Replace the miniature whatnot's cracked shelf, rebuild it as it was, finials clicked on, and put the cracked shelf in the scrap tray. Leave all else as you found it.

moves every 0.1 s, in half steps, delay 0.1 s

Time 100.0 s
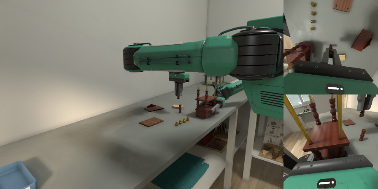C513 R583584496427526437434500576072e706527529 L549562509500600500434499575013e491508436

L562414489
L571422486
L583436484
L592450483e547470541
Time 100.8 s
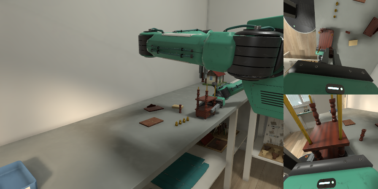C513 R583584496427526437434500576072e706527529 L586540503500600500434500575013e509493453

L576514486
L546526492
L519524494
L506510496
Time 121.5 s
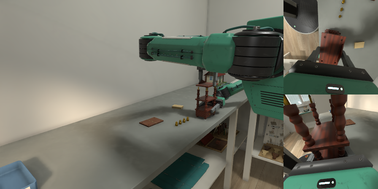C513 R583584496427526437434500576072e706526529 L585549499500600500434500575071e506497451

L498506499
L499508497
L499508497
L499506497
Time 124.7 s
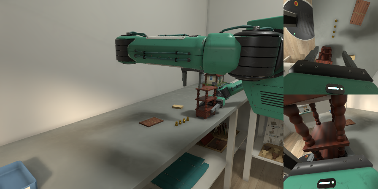C513 R583584496427526437435500576072e706527529 L558549481500600500434500575082e483500426

L441590459e462544430
L443592459e470544433
L443592459e474544433
L453586467e481540444
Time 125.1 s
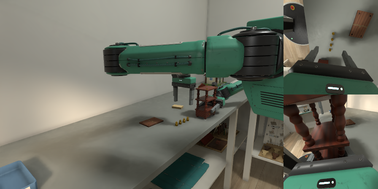C513 R583584496427526437435500576072e706527529 L545568472500600500434500575082e475509411

L468580477e490534464
L485558488e494526481
L496530494
hold
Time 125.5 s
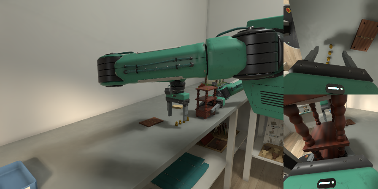C513 R583584496427527437435500576072e706526529 L538584467500600500434500575082e473517403

L500500500
hold
hold
L501498498
hold
hold
L503498499
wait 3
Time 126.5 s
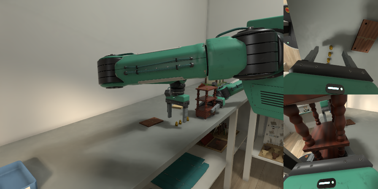C513 R583584496427527437435500576072e706526529 L538585467500600500434500575082e473517403

L500516500500500500460
L500530500500500500460
L501526498500500500460
L498510499502500501468
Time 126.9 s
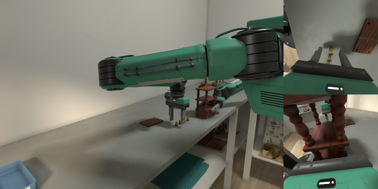C513 R583584496427527437435500576072e706526529 L538589467500600500434500575048e473519403

L501502498
L501500498
hold
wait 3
L500498500500500500473
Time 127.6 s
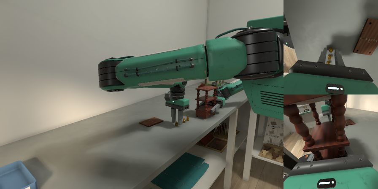C513 R583584496427527437435500576072e706526529 L537590467500600500434500575026e473520403

hold
hold
L501500498
L501490498
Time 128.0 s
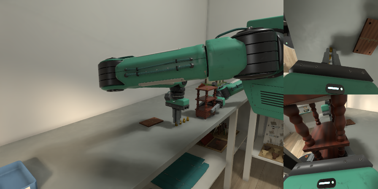C513 R583584496427527437435500576072e706526529 L537590467500600500434500575010e473520403

L501470498
L503444499
R499506497 L508424501
R499508497 L521412508
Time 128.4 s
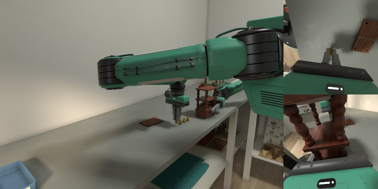C513 R583584496427527437435500576072e706526529 L538585467500600500434499575010e473517403

L537412516e514458544
L553418524e519454558
L562424530
L568426530
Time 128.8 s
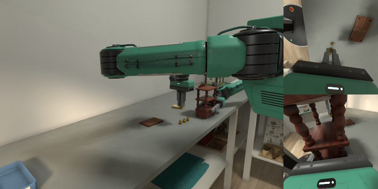C513 R583584496427526437435500576072e706526529 L545567470500600500434499575010e475508410

L568428530
L568430530
L568430530
L570432530
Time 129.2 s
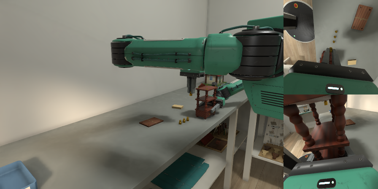C513 R583584496427526437435500576072e706527529 L560550478500600500434500575010e485499428

L573434532
L573454532e558466562
L572486531e555482557
L553516524501500498500
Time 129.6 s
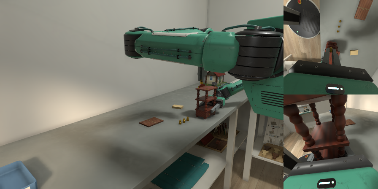C513 R583584496427526437435500576072e706527529 L574539484500600500434500575010e494493439

L526536512
L504536500
L499522497
hold
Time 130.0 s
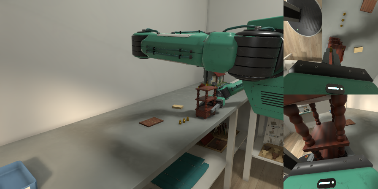C513 R583584496427526437435500576072e706527529 L581545487500600500434500575010e499495444

hold
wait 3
L497500497
hold
hold
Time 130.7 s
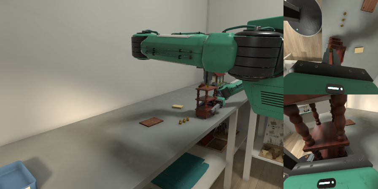C513 R583584496427526437435500576072e706527529 L581546487500600500434500575010e499496444

L498500499
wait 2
L499500497
L499502497
L498506499
L500508500
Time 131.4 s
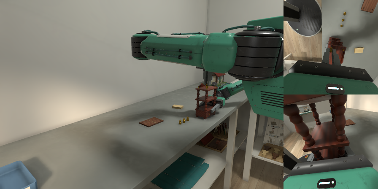C513 R583584496427526437435500576072e706527529 L581546487500600500434500575010e499496444

L501510498
L499508497
L499506497
hold
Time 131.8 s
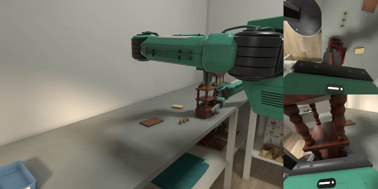C513 R583584496427526437435500576072e706527529 L581548487500600500434500575010e499497444

hold
L499512497
L499522497
L499530497
L498534499
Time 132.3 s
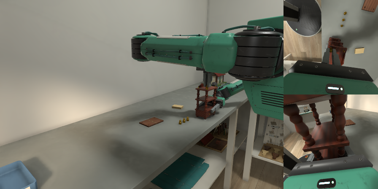C513 R583584496427526437435500576072e706527529 L581549487500600501434499575010e498498444

hold
L498532499
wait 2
L498514499
L498498499
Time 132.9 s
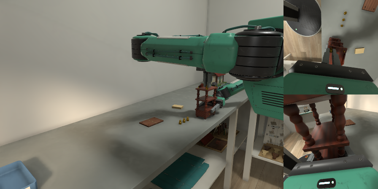C513 R583584496427526437435500576072e705527529 L581549487500600501434500575010e499498444

L498496499
hold
L501494498
hold
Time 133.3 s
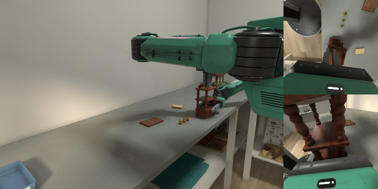C513 R583584496427526437435501576072e706527529 L581549487500600500434500575010e499498444

L501496498500500500516
L499496497
hold
hold
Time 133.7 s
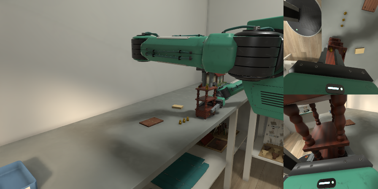C513 R583584496427526437435500576072e706527529 L581548487500600500434500575026e499498444

L499496497
L499482497
L495468496
L468468488e476478474
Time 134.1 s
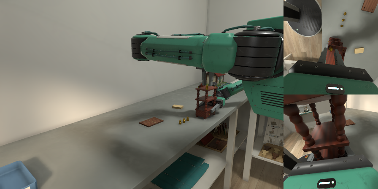C513 R583584496427526437435500576072e706527529 L581546487500600500434500575026e499497444

L441484476
L426522470
L428560471
L430582471
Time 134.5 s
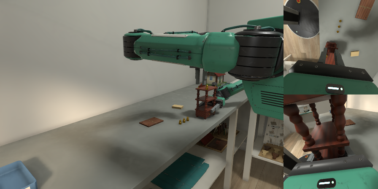C513 R583584496427526437435500576072e706527529 L569546482500600500434500575026e491495436

L431586472
L433586473
L433586473
L433586473e466540436
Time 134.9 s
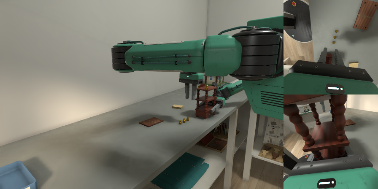C513 R583584496427526437435500576072e706527529 L555565477500600500434500575026e481506424

L439584475e471534440
L456578481
L474566488
L489540496
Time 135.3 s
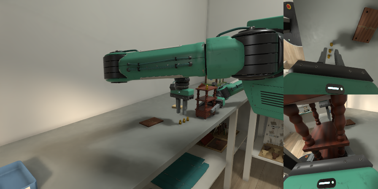C513 R583584496427526437434501576072e706527529 L543583472500600500434500575026e476516411

L496518499
hold
hold
hold
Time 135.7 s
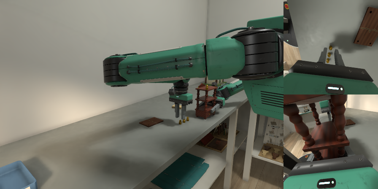C513 R583584496427526437434500576072e706527529 L543586472500600500434500575026e475517410

hold
hold
L502498501
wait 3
L501516498
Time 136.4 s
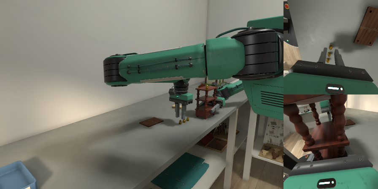C513 R583584496427526437434500576072e706527529 L543585473500600500434500575026e476517411

L501530498
L501528498
L501512498
hold
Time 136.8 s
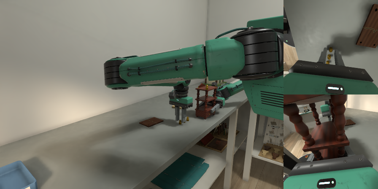C513 R583584496427526437434500575072e706527529 L543590472500600500434500575026e476520411

hold
hold
L500500500500500500474
hold
hold
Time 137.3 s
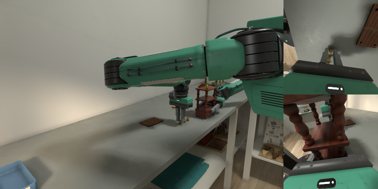C513 R583584496427526437434500575072e706527529 L543590473500600500434500575010e476520411

hold
L501488498
L501470498
L502444501
L505420504
